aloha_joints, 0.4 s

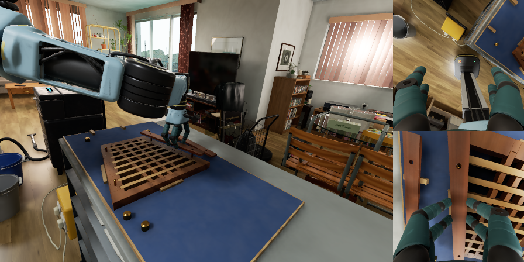R joints 42 72 -46 90 -103 87 31, 459 -450 70, 0 0 -100, -95 31 0, 22, tips 18 -18 130, 19 20 130, -19 20 130, -19 -18 130. L joints 119 47 -93 115 -65 98 -20, 385 143 308, 0 0 -100, 0 -100 0, 112, tips 19 66 131, 19 -66 131, -19 -66 131, -19 66 131. Torso joints 748. Base. Camera -172 -666 372, 91 21 -35, 25 -97 8
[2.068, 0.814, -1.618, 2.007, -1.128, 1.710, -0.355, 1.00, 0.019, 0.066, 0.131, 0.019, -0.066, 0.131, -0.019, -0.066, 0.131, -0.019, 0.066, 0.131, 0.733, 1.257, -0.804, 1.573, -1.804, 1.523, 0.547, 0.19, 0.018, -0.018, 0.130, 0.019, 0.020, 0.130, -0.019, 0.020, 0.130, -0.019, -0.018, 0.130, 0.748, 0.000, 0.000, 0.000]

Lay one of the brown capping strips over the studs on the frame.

[2.068, 0.815, -1.618, 2.007, -1.128, 1.710, -0.355, 1.00, 0.019, 0.066, 0.131, 0.019, -0.066, 0.131, -0.019, -0.066, 0.131, -0.019, 0.066, 0.131, 0.727, 1.252, -0.806, 1.564, -1.806, 1.515, 0.558, 0.07, 0.018, -0.002, 0.124, 0.019, -0.007, 0.118, -0.019, -0.007, 0.118, -0.019, 0.008, 0.118, 0.748, 0.000, 0.000, 0.000]
